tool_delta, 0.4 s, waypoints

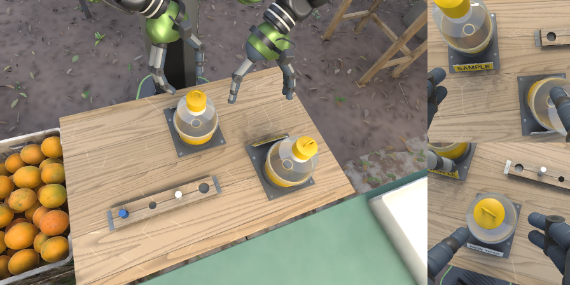R -36 413 357, 26 89 -38, -77 -5 -64, 67, tips 0 -43 145, 12 41 147, -12 42 147. L 143 432 337, 7 91 -40, -98 0 -18, 120, tips 0 69 146, 12 -68 147, -12 -68 147. Camera 635, 7 90 43, 100 -7 0

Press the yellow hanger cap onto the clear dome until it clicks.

R416544457500494513501t500500500i500501500m500501500 L499501499500500500501t500501500i500500500m500500500
